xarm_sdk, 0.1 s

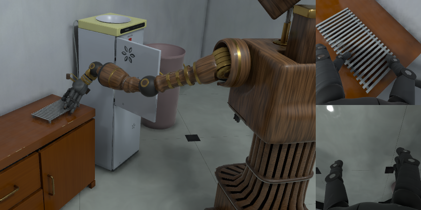R 579 -237 325, 0 0 -100, 0 100 0, 126, tips 0 -75 145, 23 74 147, 0 74 147, -23 74 147. L 500 874 528, -5 68 -73, 100 6 -1, 87, tips 0 53 145, 23 -99 132, 0 -51 147, -23 -99 132. Camera -1276 931 1349, 87 -27 -42, -26 -96 7
right.set_servo_cartesian([578.7, -237.0, 325.4, 179.9, 0.0, 180.0])
right.set_gripper_position(850)
right.move_thumb(0.0, -75.3, 145.1)
right.move_index(23.0, 73.6, 146.7)
right.move_middle(0.0, 73.6, 146.7)
right.move_ring(-23.0, 73.6, 146.7)
left.set_servo_cartesian([499.9, 873.9, 527.6, -179.5, -43.0, 93.2])
left.set_gripper_position(586)
left.move_thumb(0.0, 53.5, 144.8)
left.move_index(23.0, -99.2, 132.2)
left.move_middle(0.0, -51.2, 146.9)
left.move_ring(-23.0, -99.2, 132.2)

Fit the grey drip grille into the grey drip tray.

right.set_servo_cartesian([578.9, -236.8, 325.3, 180.0, 0.0, 180.0])
left.set_servo_cartesian([498.9, 873.8, 527.5, -179.0, -42.7, 93.2])
left.set_gripper_position(527)
left.move_thumb(0.0, 47.5, 145.1)
left.move_index(23.0, -101.7, 129.8)
left.move_middle(0.0, -40.8, 146.5)
left.move_ring(-23.0, -102.3, 129.3)
